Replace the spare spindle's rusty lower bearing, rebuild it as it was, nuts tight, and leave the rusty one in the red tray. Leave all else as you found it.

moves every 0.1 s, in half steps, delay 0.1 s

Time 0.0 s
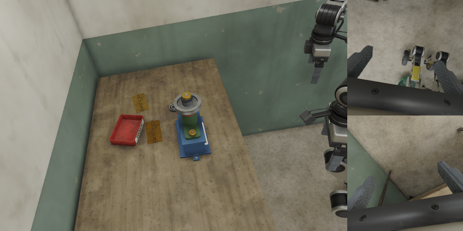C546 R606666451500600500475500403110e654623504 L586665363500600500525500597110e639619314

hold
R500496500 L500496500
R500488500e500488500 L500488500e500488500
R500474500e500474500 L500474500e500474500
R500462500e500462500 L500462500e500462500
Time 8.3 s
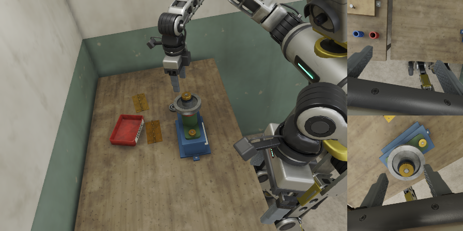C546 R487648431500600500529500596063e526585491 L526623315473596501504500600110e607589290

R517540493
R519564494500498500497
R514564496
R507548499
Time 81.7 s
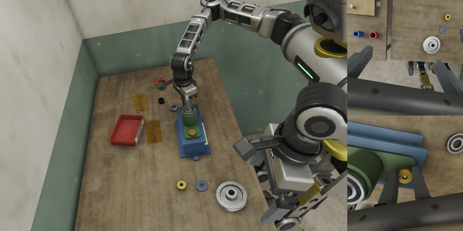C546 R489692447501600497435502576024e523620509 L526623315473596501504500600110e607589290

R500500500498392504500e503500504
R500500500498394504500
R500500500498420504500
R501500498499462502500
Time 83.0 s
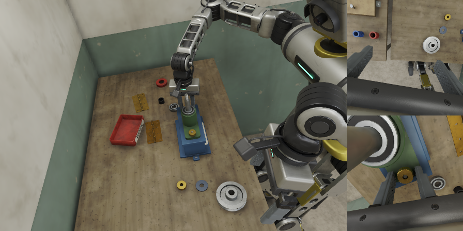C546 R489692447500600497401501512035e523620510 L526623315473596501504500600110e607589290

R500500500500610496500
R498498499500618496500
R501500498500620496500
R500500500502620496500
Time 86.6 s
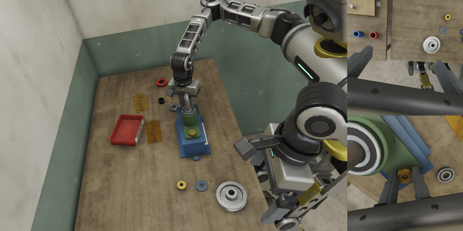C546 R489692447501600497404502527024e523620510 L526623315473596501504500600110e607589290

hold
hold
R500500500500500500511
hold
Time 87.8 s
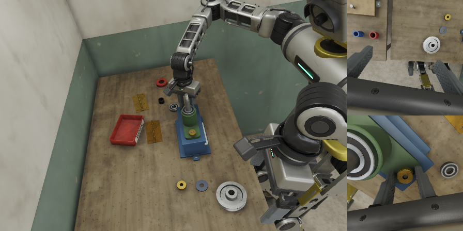C546 R489692446501600496423503564035e523620510 L526623315473596501504500600110e607589290

R500500500502602496500
R501500498499602497500e499494497
R500500500499594497500
R500500500501566498500
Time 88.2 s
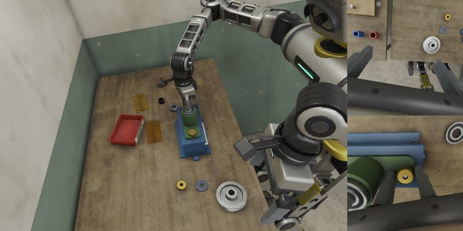C546 R489692446500600496487504599035e523619510 L526623315473596501504500600110e607589290

R500500500501534498465
R500500500500512500500
hold
hold
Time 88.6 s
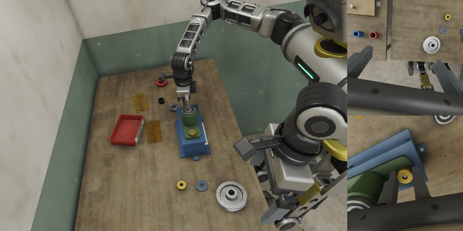C546 R489692447500600497511503599024e523619509 L526623315473596501504500600110e607589290

R501500498500490500500
R501500498499454502500
R501500498499418502500
R500500500498400504500
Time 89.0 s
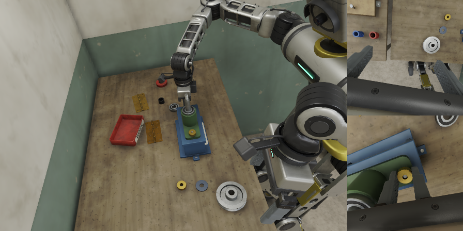C546 R489692447500600497489503599024e523619509 L526623315473596501504500600110e607589290

R500500500498398504500e503498504
R500500500498398504500
R501498498497406505500
R500496500498442504500
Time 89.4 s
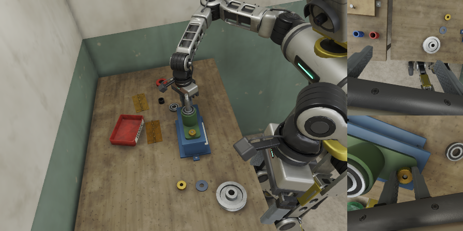C546 R489692446501600497425503566024e523620510 L526623315473596501504500600110e607589290

R500492500
hold
R500496500500500500500
hold
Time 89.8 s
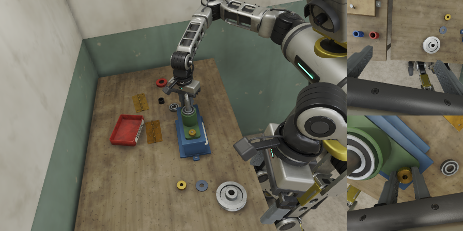C546 R489691446500600496415502552024e523620510 L526623315473596501504500600110e607589290

hold
R500474500
R498450504
R497448519
R492464537
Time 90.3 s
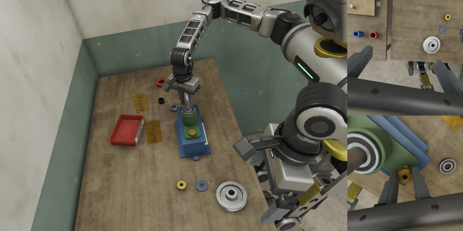C546 R489684447500600496415502552024e525617512 L526623315473596501504500600110e607589290

R487490559e531496532
R481516578
R482536586
R482550586
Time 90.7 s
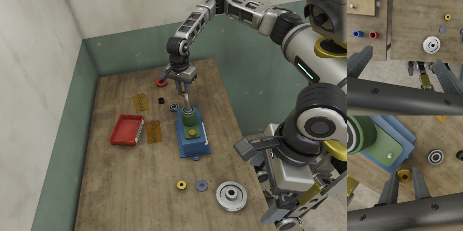C546 R486683458500600496415502552024e530618517 L526624315473596501504500600110e607589290

R484558582
R483562579
R483566575
R484570569
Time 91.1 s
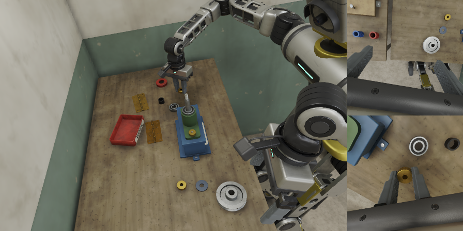C546 R482696478501600496415502552024e537624524 L526623315472596501504500600110e607589290

R488574561
R491576552
R493566535e489510494
R496548516e487504491
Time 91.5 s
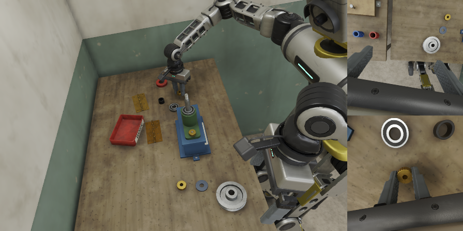C546 R480710489501600496415502552024e538628524 L526623315472596501504500600110e607589290

R498524504e492504494
R500508500e498502499
Re500500500
hold
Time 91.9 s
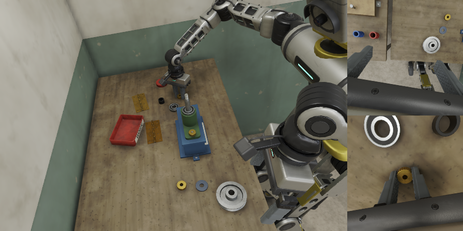C546 R479717491500600496415502552024e536628523 L526623315472596501504500600110e607589290

R500502500500500500511
hold
R500496500
R499470497500502500500
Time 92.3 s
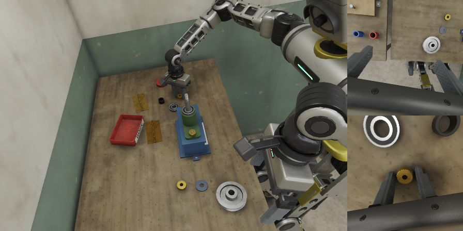C546 R479717491500600497415502552035e536628523 L526623315473596501504500600110e607589291

R500440496500506500500
R501414489500516500500
R505402482501524498500
R506398471503530499500
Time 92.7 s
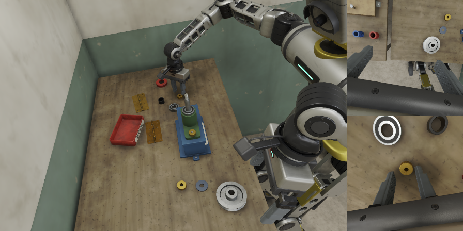C546 R479703490500600496419502559035e540625525 L526623315473596501504500600110e607589291

R506400463503532499500
R506404454503536499500
R507408447502538496500
R509414439501538498500
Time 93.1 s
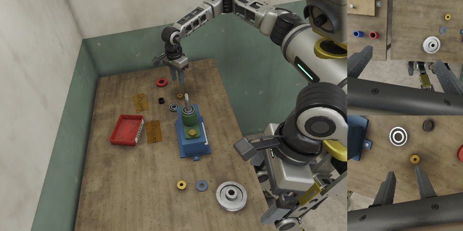C546 R481682481499600498436501577035e539620524 L526623315473596501504500600110e607589291

R511418431503540499500e473460474
R512424425503542499500
R513432419503544499500
R513440414503542499500
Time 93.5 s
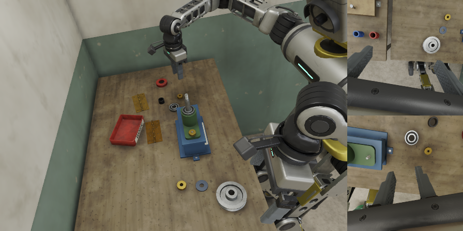C546 R483665466500600500462500592035e532612518 L526623315473596501504500600110e607589290

R513446410502542501500
R516454405500542500500
R516464400500540500500e464458436
R515476397502538501500
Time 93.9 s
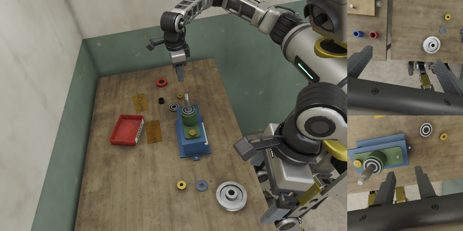C546 R487654447500600502491498600035e524604505 L526623315473596501504500600110e607589290

R516488396502538501500
R518508397502536501500
R515528402500532500500
R514554417500524500500
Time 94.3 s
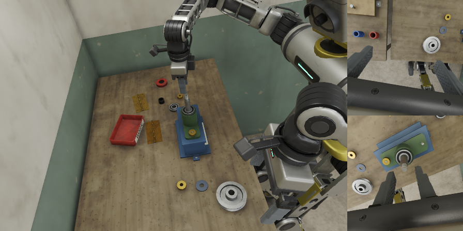C546 R491653425500600504518497598035e516599488 L526623315473596501504500600110e607589290

R511576436500518500500
R506594463499510502500
R502604483e482536482
R500608496
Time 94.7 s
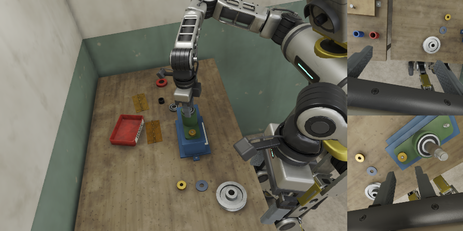C546 R493670413500600504529496596035e512605480 L526623315473596501504500600110e607589290

R501604498
R500586500
R500562500500500500500
R500534500
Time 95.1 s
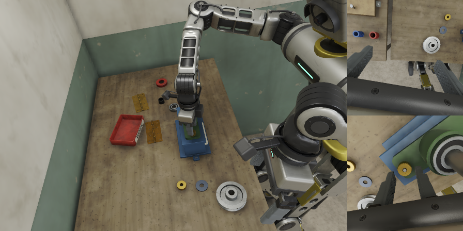C546 R493690413500600504528497596035e509614477 L526623315473596501504500600110e607589290

hold
hold
hold
R499500502500500500465
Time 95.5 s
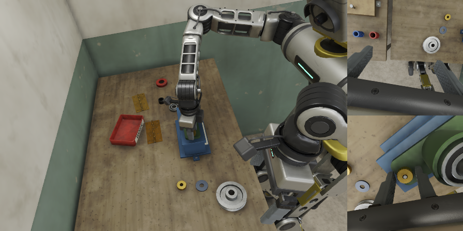C546 R493693413500600504528497596035e509615477 L526623315473596501504500600110e607589290

hold
hold
R500500500
R500500500500474500500
R500500500501430498500
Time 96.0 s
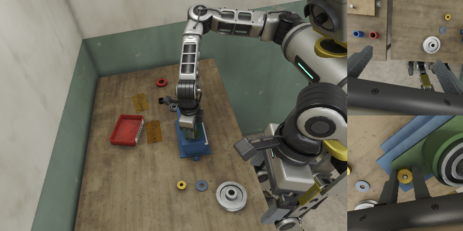C546 R493693413500600503527497596024e509615477 L526623315473596501504500600110e607589290

R499500502500398496500
R499500502501386494500
R500500500503384495500e499502497
R500500500502384496500
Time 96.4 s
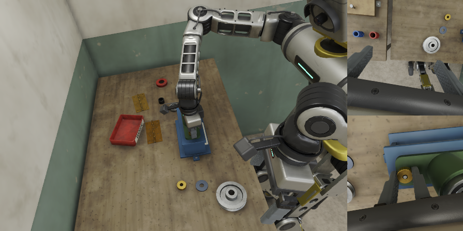C546 R493693413500600503466497594024e509616478 L526623315473596501504500600110e607589290

R500500500499380493500
R500500500501384494500
R500498500500386496500
R500498500500384496500e500502500
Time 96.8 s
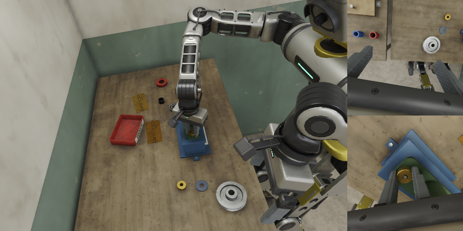C546 R493693413499600504404498527024e509618479 L526623315473596501504500600110e607589290

R500500500500384496500
R500500500501384494500
R500500500501384494500
R500500500501386494500
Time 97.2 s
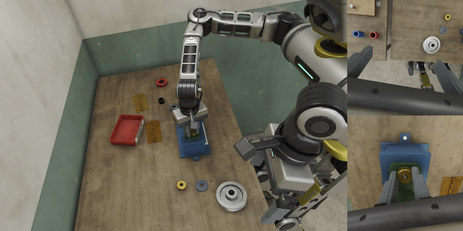C546 R492693413498600503416500446024e509619479 L526623315473596501504500600110e607589290

R500500500503386495500e499502497
R502500501504384493500
R502500501504384493500
R500500500502380492500
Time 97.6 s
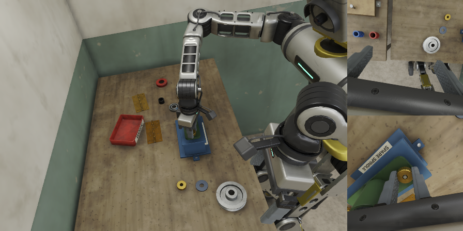C546 R492693413498600503483503401024e509620480 L527623315472596501504500600110e607589290

R500500500503384495500e499502497
R500500500503384495500
R500500500503384495500
R500498500502380492500
